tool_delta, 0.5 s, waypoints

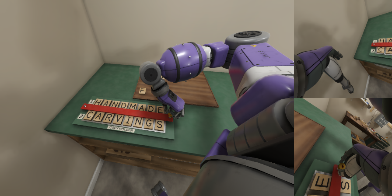R 110 375 254, 0 100 -1, 92 0 -40, 20, tips 15 29 124, 24 63 125, 6 64 125, -10 43 55. L -397 201 48, 0 100 0, 64 0 -76, 96, tips 15 12 123, 21 -106 124, 4 -106 125, -13 -107 122. Base. Head -40 47. Camera 448, 0 73 68, 100 0 0

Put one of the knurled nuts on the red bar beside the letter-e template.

R501501504500500502486t501515496i499492498m499492497r500500500 L500500500500500500500 B500500500 E501500
